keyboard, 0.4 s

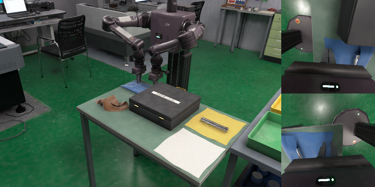R -3 784 1616, 0 100 0, 67 0 74, 13. L 114 784 1509, 0 100 0, -67 0 -74, 2. Base. Camera 797, 1 48 88, 100 -1 0

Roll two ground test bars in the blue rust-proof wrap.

R> a2 s2 x13 L> a2 s3 z4
